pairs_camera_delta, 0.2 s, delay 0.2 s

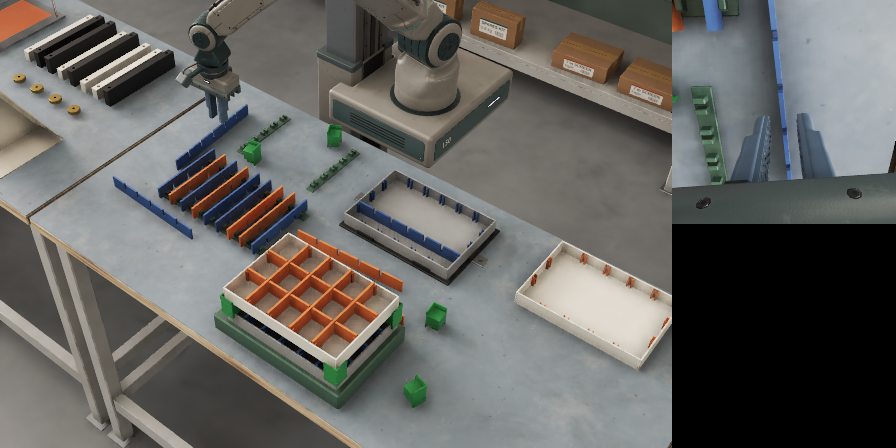R -271 -252 2100, -1 71 70, -82 -40 40, 20. Base. Camera 1345, 0 -72 -70

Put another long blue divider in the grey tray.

position x=-1 y=+5 z=+3 | base forward=+0 left=+0 turn_left=+0.0
